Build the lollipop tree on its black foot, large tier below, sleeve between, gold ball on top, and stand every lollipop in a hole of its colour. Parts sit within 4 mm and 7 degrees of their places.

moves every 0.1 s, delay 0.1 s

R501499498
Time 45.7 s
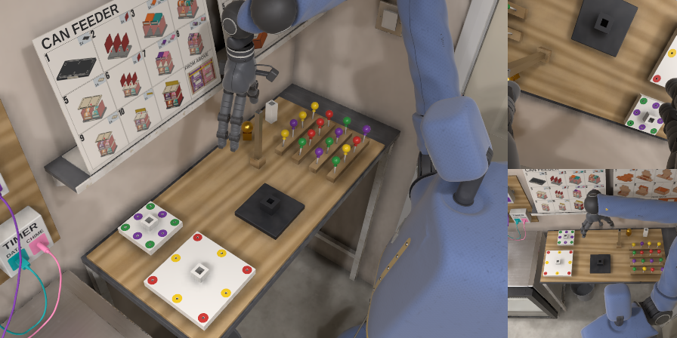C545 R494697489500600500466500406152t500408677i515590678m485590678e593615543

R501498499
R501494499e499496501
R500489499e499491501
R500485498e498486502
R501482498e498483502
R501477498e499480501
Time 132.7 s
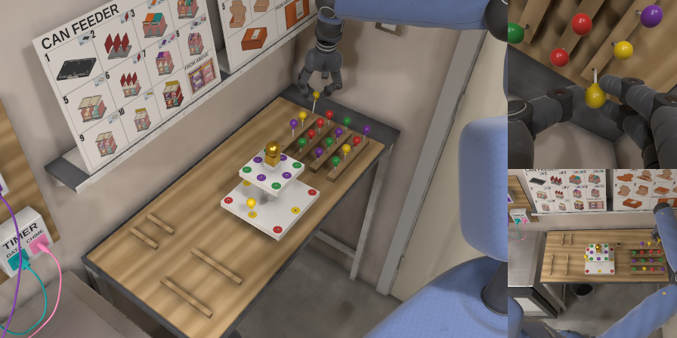C545 R552736566498599513400497508013t500481676i515516678m485518678e636624487

R493477450502485499500t500510497i500493498m500492497
R493477449501485499500t500511496m500491497
R493478449501484499500t500512495i500491497m500489496
R493478449501484499500e513482490
R493477449501484499500t500512495e512481489
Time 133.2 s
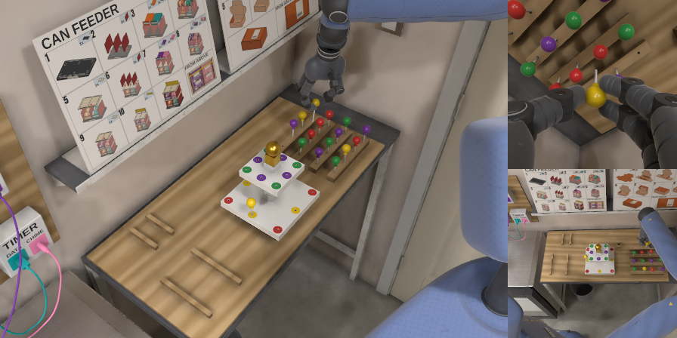C545 R549725541496599516402499480013t500482676i515516678m485518678e647613481

R493477448501484499500e512483489
R493478448501484499500e511485490
R493477449501484500500e511486490
R492478449501484500500e510486490
R493483447501484500500e509489491
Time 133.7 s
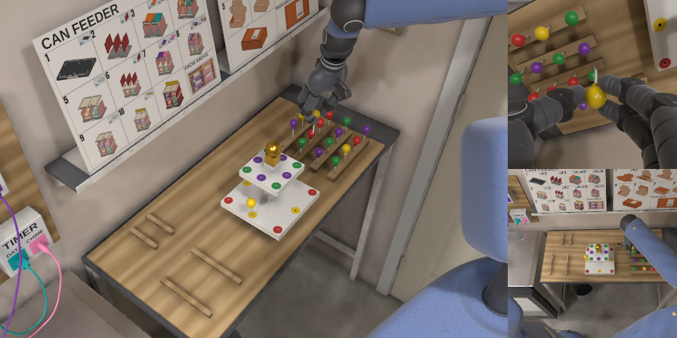C545 R545713514492598518412501453012t500482676i515516678m485518678e654602474

R492488446501483500500e507491492
R492495446501483500500e506495495
R493502446501483500500e503498498
R493511446501483500500e500502502
R492518448501483501500e497506504
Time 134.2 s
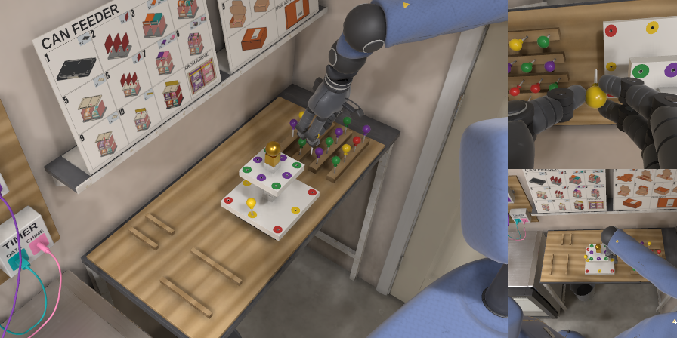C545 R541709486486597519430504428012t500482676i515516678m485518678e657596470

R492523451500484501500e494509507
R491525455500484501500e490511509
R488528467500487501500
R485530481500492500500
R485526494500496500500t500510497i500493498m500490497
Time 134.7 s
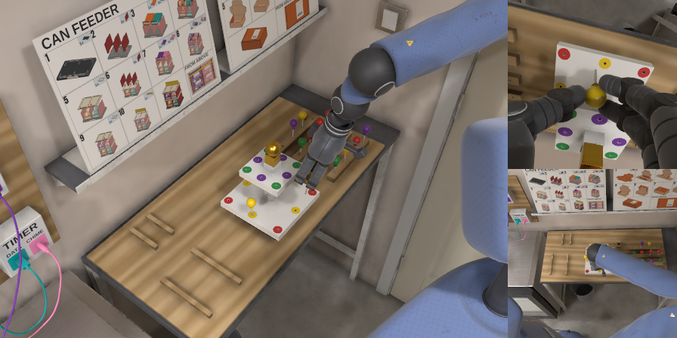C545 R536721463480597517453505412012t500482676i515516678m485518678e650599473

R488518501t500509497i500494498m500491497
R494509502
Rt500508497m500492497
hold
hold
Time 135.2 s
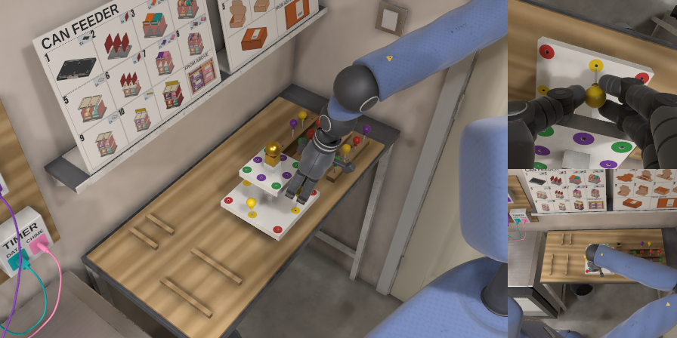C545 R532730463480597516457505410013t500482676i515516678m485518678e644605477

R499501498501500500500
R500503498502500500500
R500505498
R499505498e498503501
R499505499500500499500
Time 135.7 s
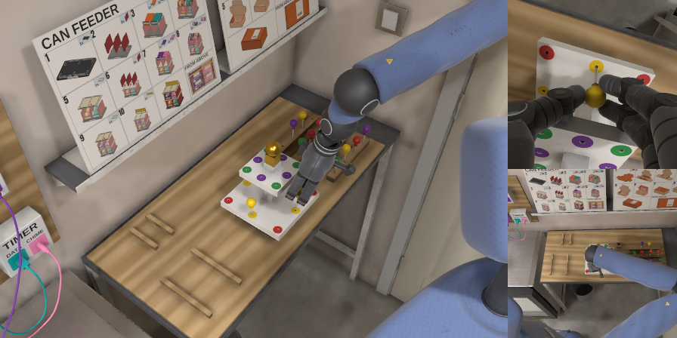C545 R532732462479596517457507410013t500482676i515516678m485518678e643605478

R499505499
R499503499
hold
hold
hold
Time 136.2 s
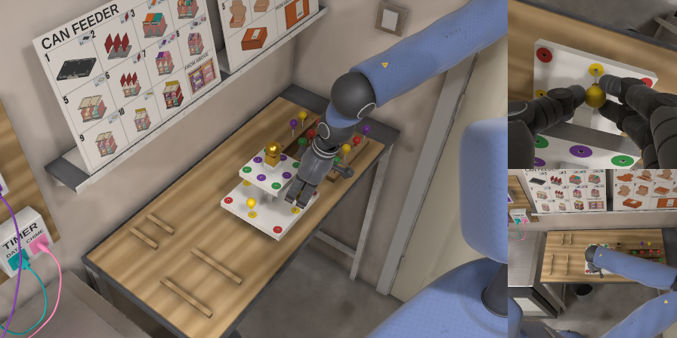C545 R532734463480596517457507410013t500482676i515516678m485518678e641606478

R499504498t500504498i500497499m500496498
R499509499t500499500i500499500m500499500
R499507499t500499500i500502500m500502500
Rt500498500i500503500m500503500
Rt500497500i500504500m500504500
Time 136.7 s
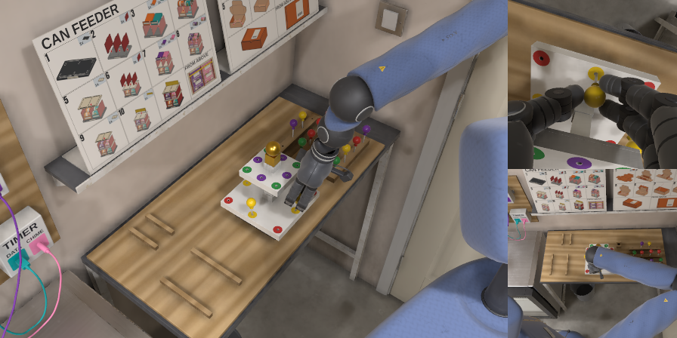C545 R531737463480597517457507410016t500480677i515517678m485519678e640608479

Rt500494500i500507500m500506500
Rm500504500
R500498499
R502490497i500502500
R504480496
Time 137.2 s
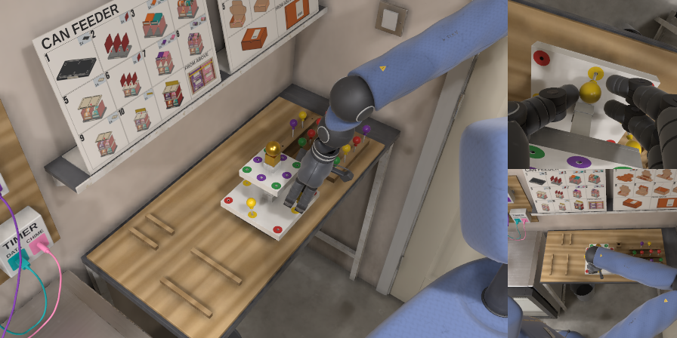C545 R532736463480597517457507410028t500474677i515524678m485525678e640607479

R508474499500499500500e520488491
R511474505499497500500e529491491
R517485520498493500500e541505495
R522499534498490500500e549519500
R526507542498488501500e551526501
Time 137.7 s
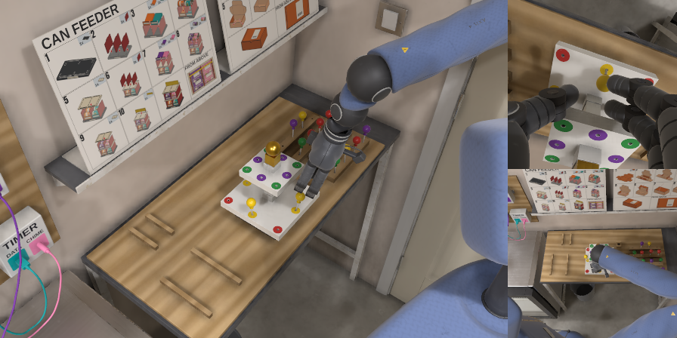C545 R538727468479597514463505407029t500474677i515525678m485525678e652603475

R526508544499488501500e547525499
R526508543499488501500e541522497
R525507542499487500500
R526506542498487500500
R526507543498488500500
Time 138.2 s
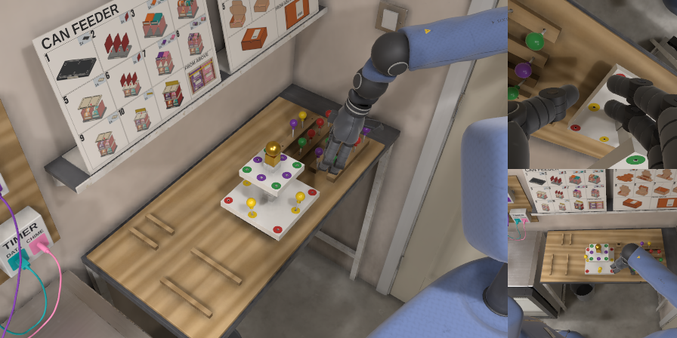C545 R553731491475597504486501401029t500474677i515525678m485525678e675615474

R526508544499488500500e519513498
R526508543499487500500e511510499
R526507543499487500500e510517502
R525508541499488500500e507524506
R520511534499491500500
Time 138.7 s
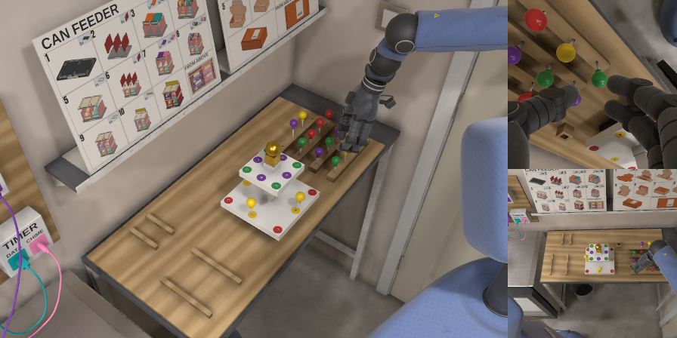C545 R567736514474596494510497401029t500474677i515525678m485525678e684623473

R513515523500494499500
R504519510501497499500
R498521500
R496519497
R496515497500500500500
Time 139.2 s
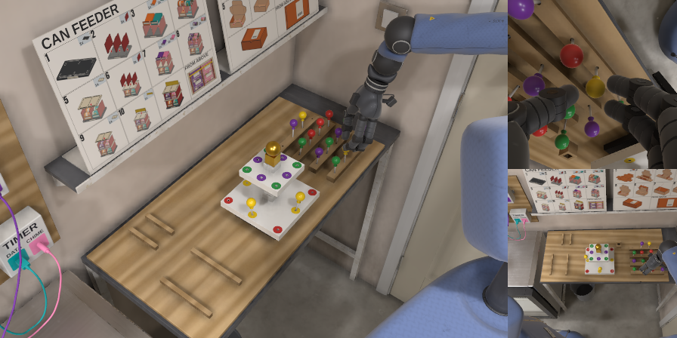C545 R572746523475597491518495402029t500474677i515525678m485525678e683630476

R497508498
R498502498
hold
hold
Rt500504500i500496500m500496500
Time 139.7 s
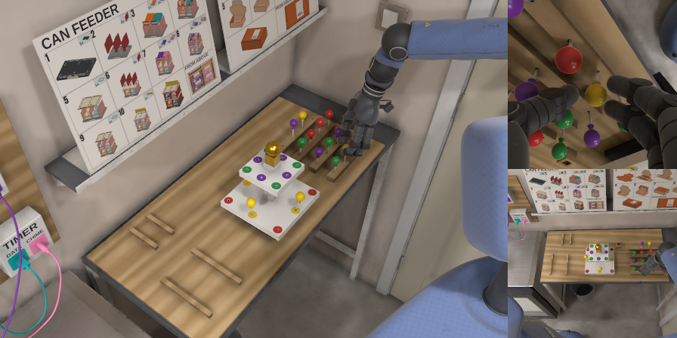C545 R571750522475596491518495402029t500474677i515525678m485525678e682632478

Rt500508500i500493500m500493500
R500499498t500504499i500497499m500497499
Rt500502500i500498500m500498500
Rt500504500i500496500m500496500
R499498498m500497501
Rt500501500i500495500m500496500
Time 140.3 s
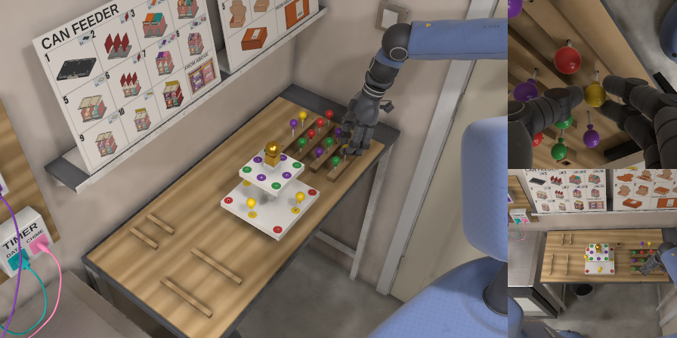C545 R571750522475596491518495402017t500480676i515520678m485519678e683632478

Rt500503499i500498499m500498499
Rt500509496i500494497m500494497
Rt500514494i500491496m500492496
R499497499m500492497
R499487499t500513495i500491497m500492497e500494498
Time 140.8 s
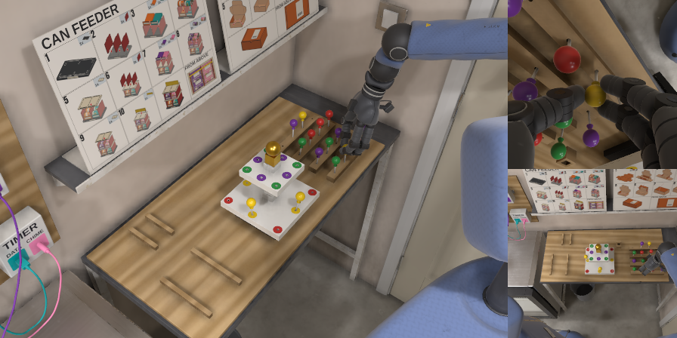C545 R571750522475596491518495402013t500482676i515517677m485517677e683632478

R500476498e500488496
R499466498e502485494
R498463498e501485494
R495469496501497500500
R491479494501493500500
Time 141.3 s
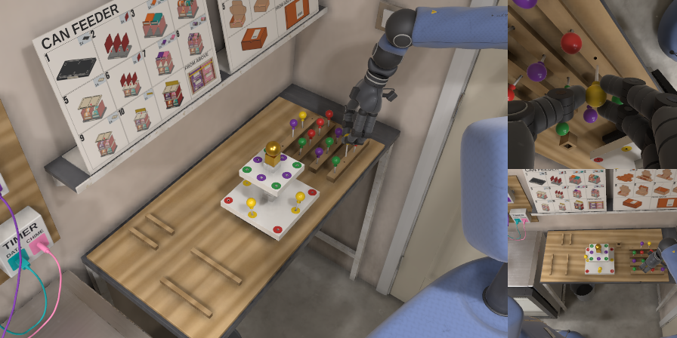C545 R571738522475596491518496402012t500483676i515517677m485517677e683626475

R484486490501488501500
R478490487501484502500
R475491485501481502500
R474492484501481502500
R474492484501481503500e478491505
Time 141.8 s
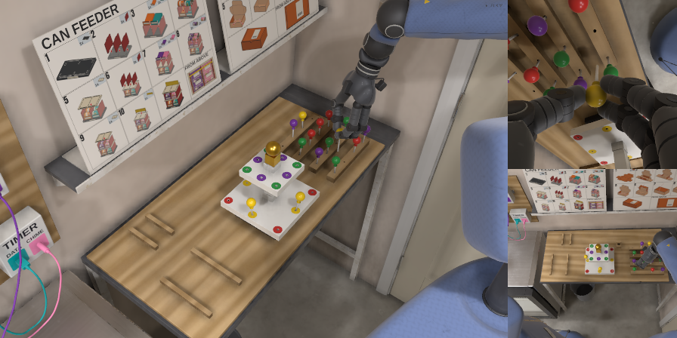C545 R562730517475596487540498408012t500483676i515517677m485517677e677621476

R475492483500481503500
R475491484500481503500
R475491484500481503500
R475491484500481503500
R474492484500481503500
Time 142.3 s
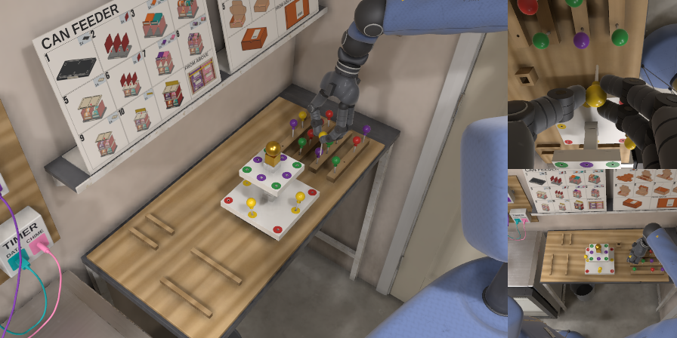C545 R549726509476595479570502428012t500483676i515517677m485517677e665616478

R474493484500482503500
R476493484500482502500
R478496484499482502500e470492502
R480500485499484503500e473494502
R481506485500489502500e479502504
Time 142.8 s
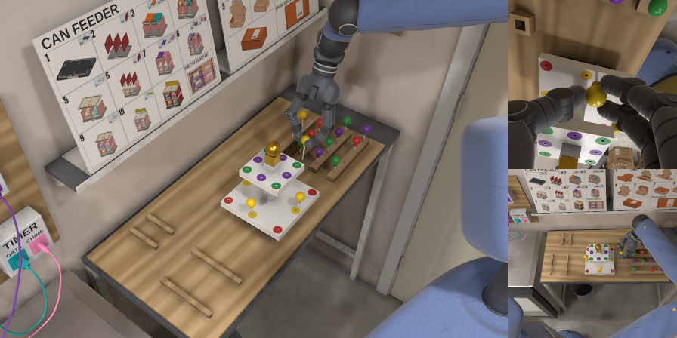C545 R536724501481594471590505456012t500483676i515517677m485517677e650611479

R482510484500495501500e484507505
R485513484e488510506
R489513486e492511506
R494508491e496509505
hold
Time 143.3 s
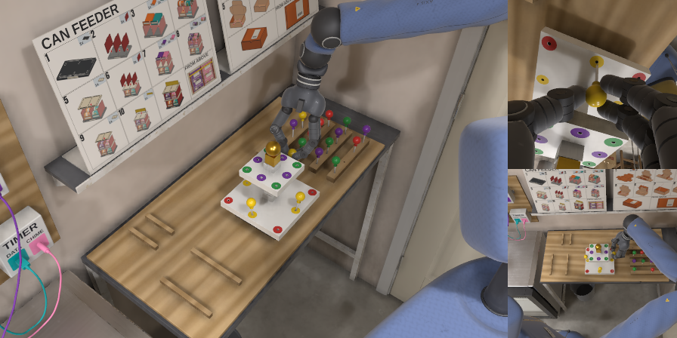C545 R527729494482593469594506466012t500483676i515517677m485517677e642613481

hold
hold
R500501498501499501500
R500504497
R500505497501500501500
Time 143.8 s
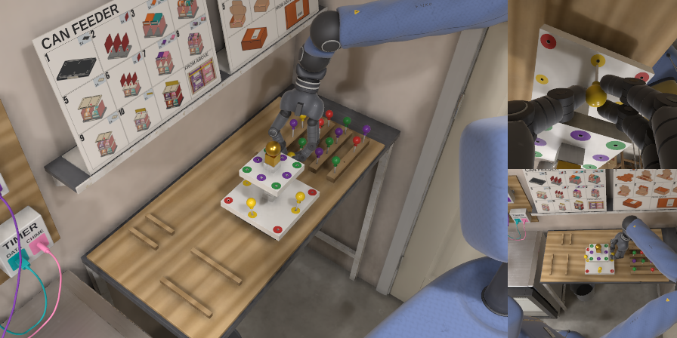C545 R527730493482593469594507466012t500483676i515517677m485517677e642613482

R500505498
R499505498501500499500
R499505498501500499500
hold
hold
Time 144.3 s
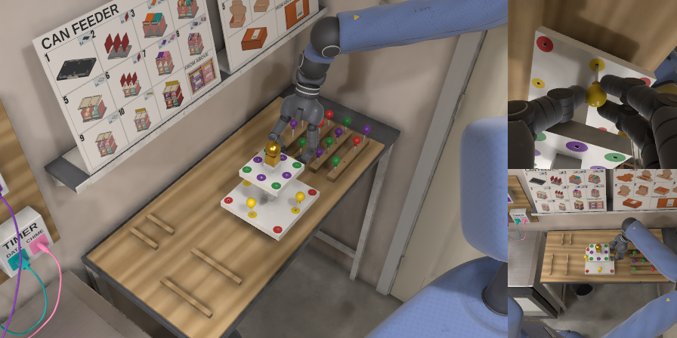C545 R527734493482594470594508466012t500483676i515517677m485517677e642615482

hold
R499504498t500506498i500495499m500496499
R499509498t500500501i500499500m500499500
R499508499t500499500i500501500m500501500
Rt500498500i500503500m500503500
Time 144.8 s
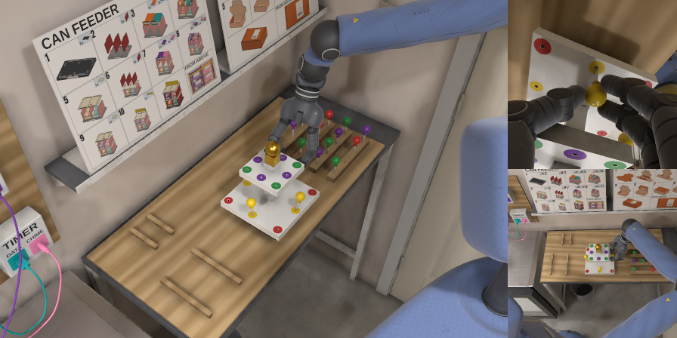C545 R527736493482594471594508466014t500481677i515518678m485517678e642617483

Rt500497499i500504500m500504500
Rt500494500i500506500m500506500
Rm500505500
R500497499t500496500
R501489502
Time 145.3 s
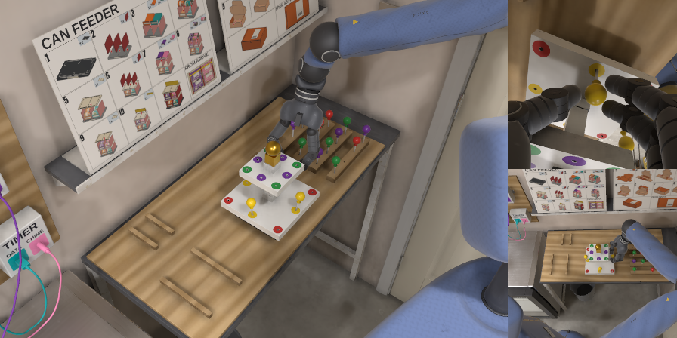C545 R527737493482594471594508466025t500475676i515524678m485523677e642617483

R504481505501500500500t500499500
R513483511503498498500
R524491517505496497500
R533499523508494496500
R540503527510493495500e514497496
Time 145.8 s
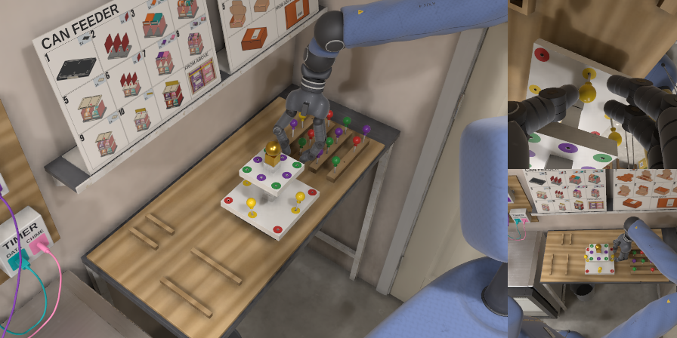C545 R533732498484595474595507469028t500474676i515525678m485524678e644612481

R544505528510492495500e517503498
R544505528511492495500e521510501
R544505528511492495500e521508500
R544506528511493495500e520501496
R543505528512493496500e524506497
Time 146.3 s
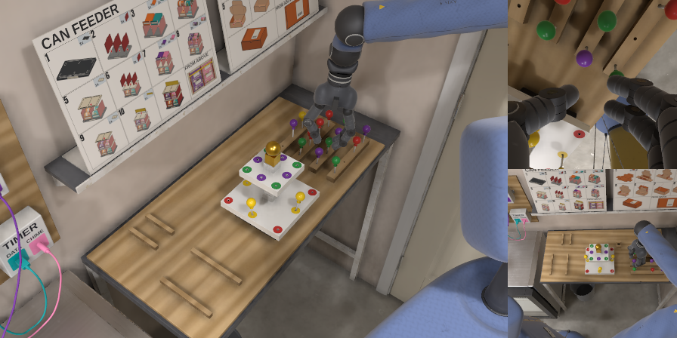C545 R556735514494599490599504484029t500474676i515525678m485524678e656613479

R542505527512492496500e529514499
R537509523510493496500
R528512519508495497500
R515517511
R505523504
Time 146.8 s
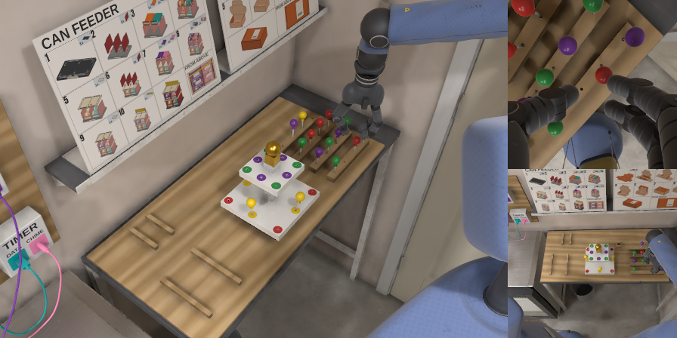C545 R577740528500600507600500497029t500474676i515525678m485524678e668616477

R500523500501500500500e502523508
R499518500e505526508
R500509499e505520506
hold
hold
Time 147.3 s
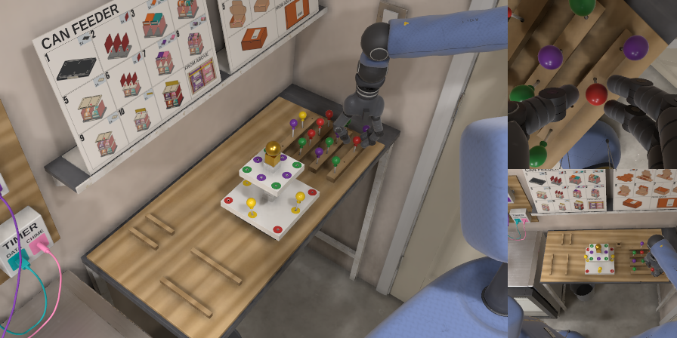C545 R579750530500600508600500497029t500474676i515525678m485524678e670626480

hold
hold
hold
R500499501
R501498501
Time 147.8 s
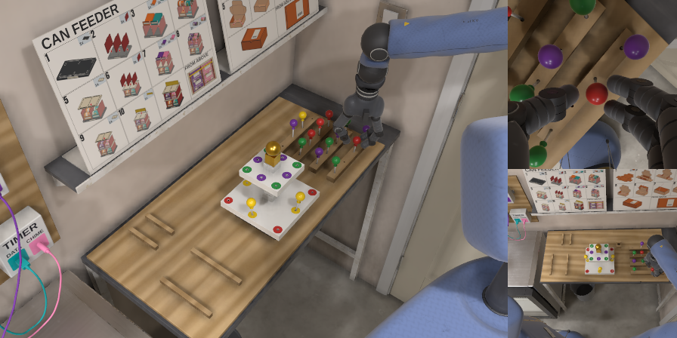C545 R578750529500600508600500497029t500474676i515525678m485524678e670626480

R500498500
hold
hold
hold
Rt500508500i500492500m500493500
Rt500501500i500499500m500499500
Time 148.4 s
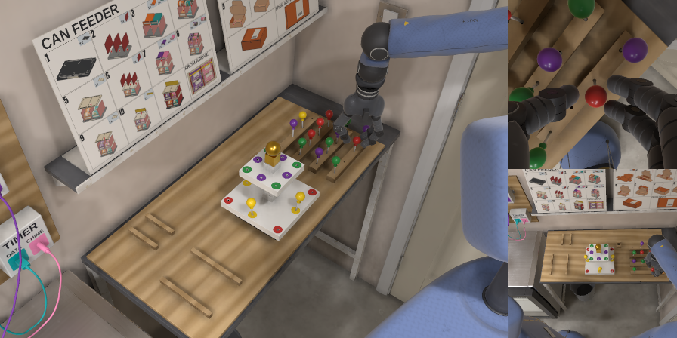C545 R579750530500600508600500497028t500474676i515525678m485524678e670626480

Rt500506498i500495499m500496499
Rt500505500i500495500m500496500
R500499499t500504501i500496501m500497501
Rt500498501i500500501m500497501
Rt500502499i500498499m500499499
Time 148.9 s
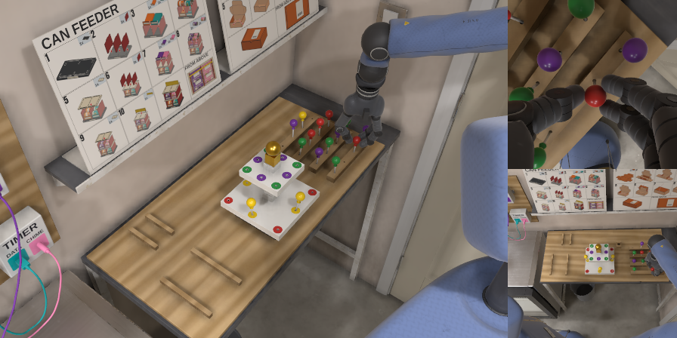C545 R579750530500600508600500497016t500480677i515519679m485519678e670626480

Rt500508496i500494497m500495497
Rt500512495i500492496m500494497
Rt500509497i500494498m500495499
R499492498i500494498
R499481498m500494498
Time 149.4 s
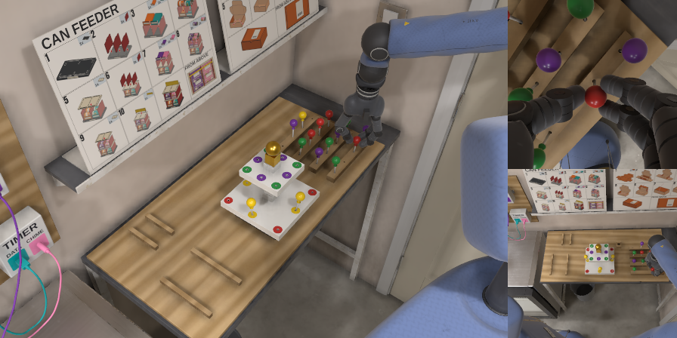C545 R579750530500600508600500497014t500482676i515518678m485518677e670626480

R499470498t500509497i500493498
R499462498i500492498m500493498
R498464495500498499500
R495474489500495499500t500510496i500491497m500493498
R489483480500490500500t500512495m500492497e499489495
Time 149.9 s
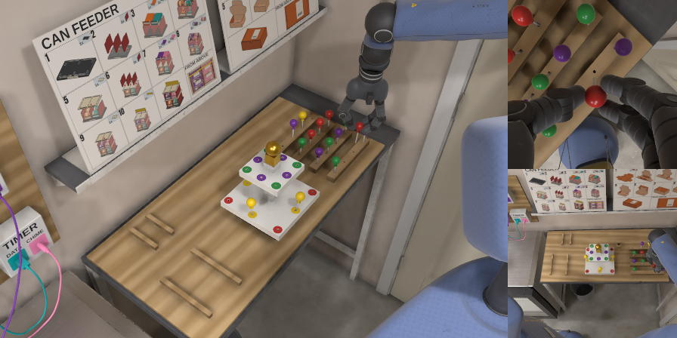C545 R578735529500600509600500499014t500482676i515518678m485518678e672620477

R484488470500485500500i500490496
R481489463500482500500m500491497
R480490460500481500500
R480490460499480500500
R480491461499480500500
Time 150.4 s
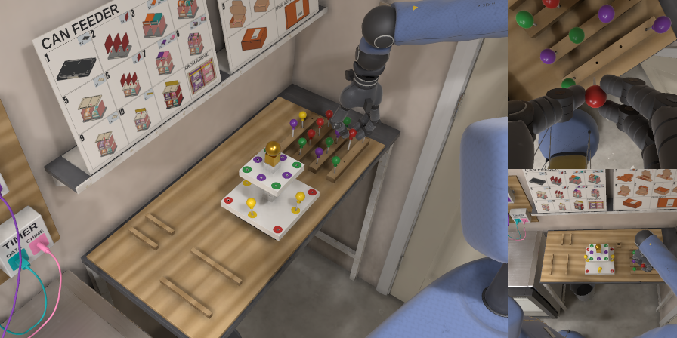C545 R569729512498600509596500529013t500482676i515517678m485518677e671614475

R480491461499481500500e494491498
R480491461499481500500e493490498
R480490461499481501500e492491498
R480490461499481500500
R480492463499481500500
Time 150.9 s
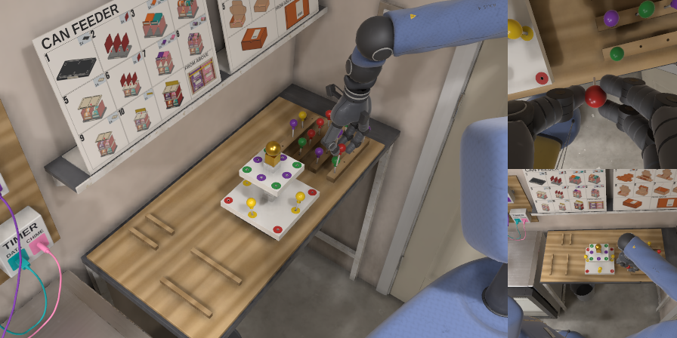C545 R559724492495600507580500560013t500482676i515517678m485518677e666608474

R479497467499482500500
R480502473499485501500
R480508480499491501500
R481513486499496500500
R482515491e481506508
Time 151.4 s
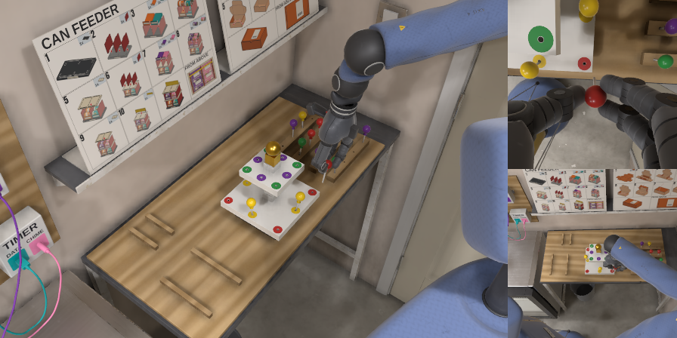C545 R548726478493600505562501579013t500482676i515517678m485518677e658606475

R487511494
R495504497
R499500498
hold
hold
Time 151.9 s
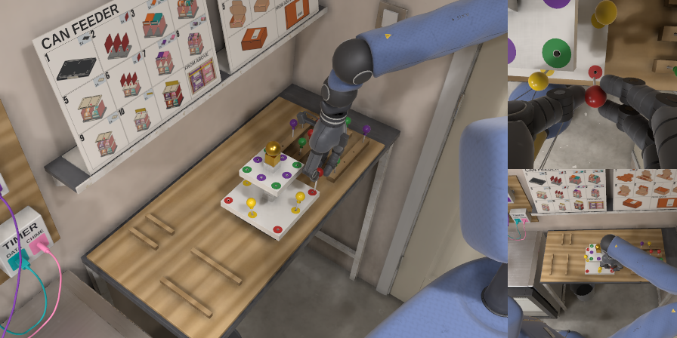C545 R544730477493600504561501579013t500482676i515517678m485518677e651607477

R498501501501500501500
R497503502
R498505501500500501500
R499506500
R500506499
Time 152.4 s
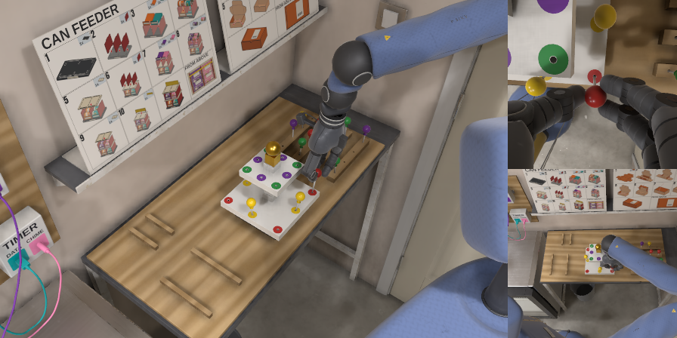C545 R543732478492600504561502579013t500482676i515517678m485518677e651608478

R499505498
R499503498
hold
hold
hold
R499504499t500506498i500495499m500495499
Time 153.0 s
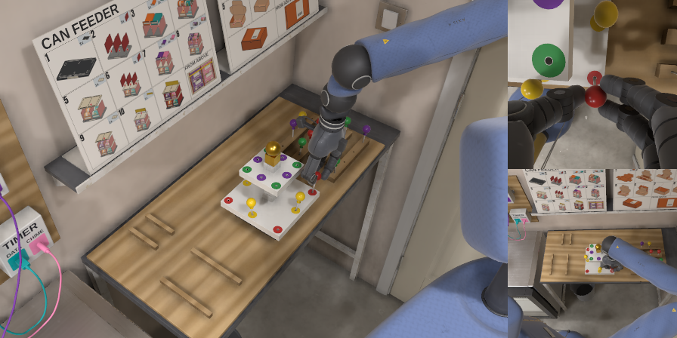C545 R543734478492600504561502579013t500482676i515517678m485518677e651610479

R499509499t500500501i500499500m500499500
R499507499t500498500i500501500m500501500
Rt500498500i500503500m500503500
Rt500497499i500504500m500504500
Rt500495500i500506500m500506500
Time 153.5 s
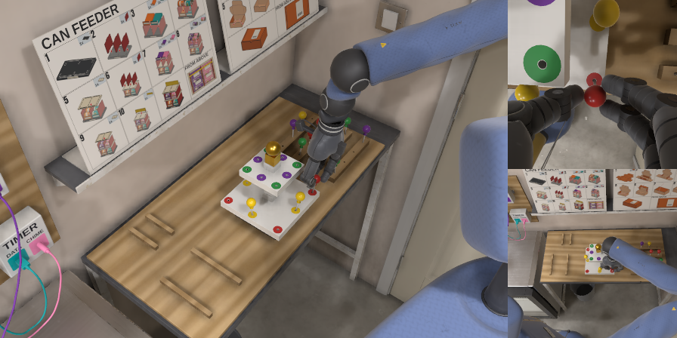C545 R543737478492600504561502579018t500479676i515520678m485520678e650612480

Rm500504500
R500497498
R500489498t500498500
R501480498
R506476499e512488492
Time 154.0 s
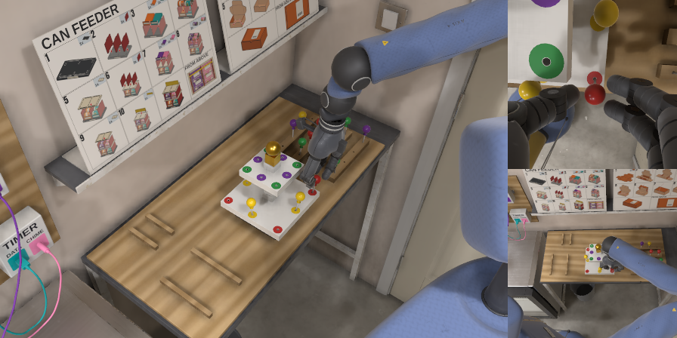C545 R543734478491600505561502579028t500474676i515525678m485524678e651611479

R510476501e516487490
R512479507500501500500e517493492
R511483514501503499500
R507491523501508498500
R502499530502513498500
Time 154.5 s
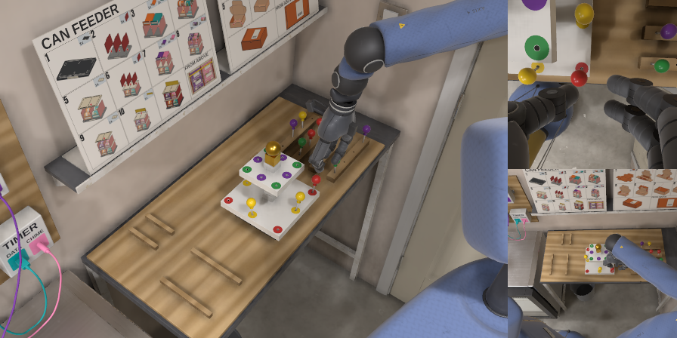C545 R549724482492600506564501577029t500474676i515525678m485524678e658605475

R497507539503517497500
R494511545503518496500e477507509
R492513547502518496500e473508509
R492513548503518497500e472510509
R492513547503518497500e470512510
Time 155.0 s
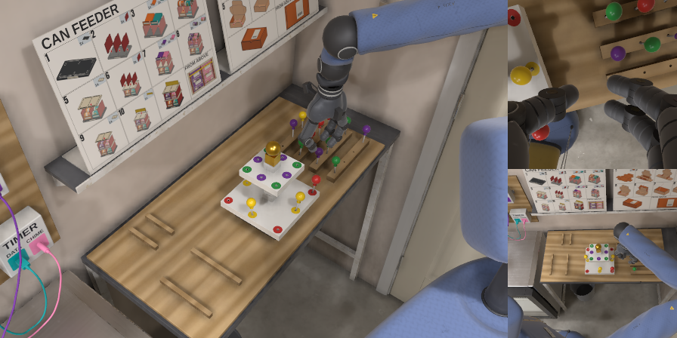C545 R547729505500600509584495554029t500473676i515525678m485525678e649608478

R493513548503518496500
R492513548503518496500
R493514546502518496500
R494515537502514497500
R497516527502510498500
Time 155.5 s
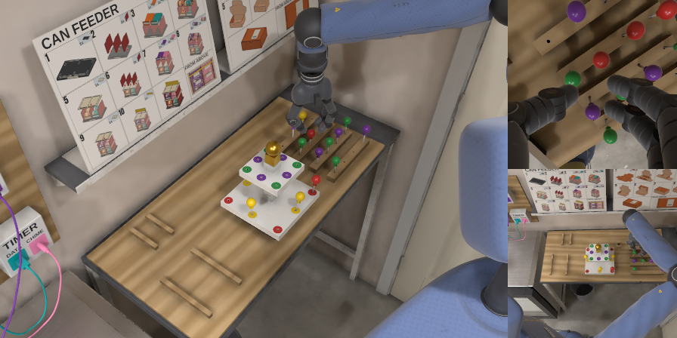C545 R544737531510599509596488523029t500473676i515525678m485525678e632615483

R500520514502505499500
R502522505
R502522501
R502517500e496510504
R500509499e497506502
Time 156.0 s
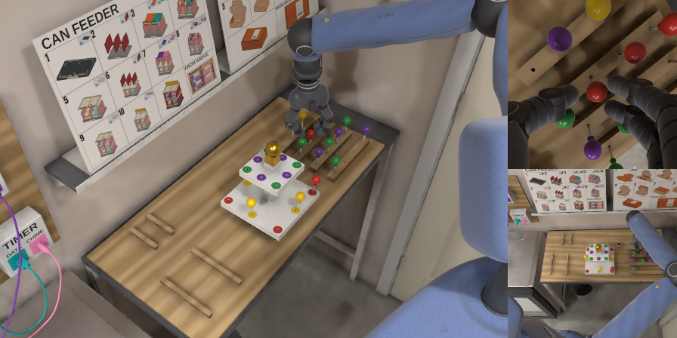C545 R545749537512599510598486517029t500473676i515525678m485525678e626623486

hold
hold
hold
R502498500
R503497501
